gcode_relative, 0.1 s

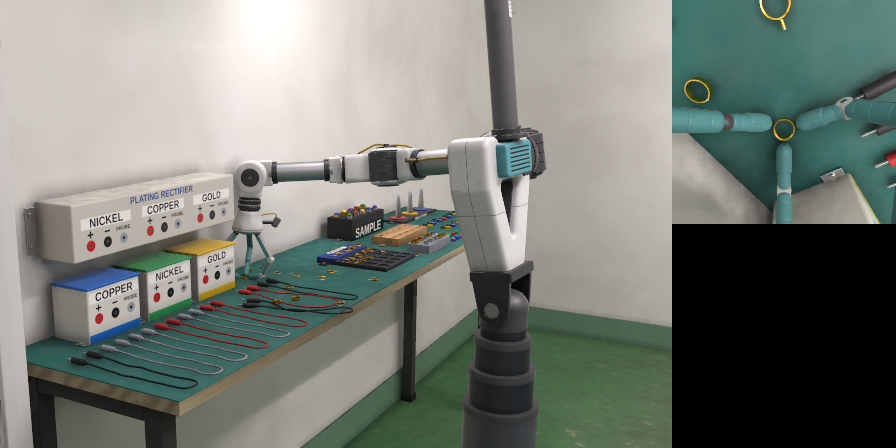R 718 11 -19, 5 8 -100, -55 83 4, 26, tips 0 -19 167, 17 10 168, -17 10 168. Base. Camera -594 1526 542, 55 -81 -19, -83 -56 0

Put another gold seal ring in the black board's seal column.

G91 G1 X0.0 Y0.0 Z0.0 A0.0 B0.0 C0.0 S16.9
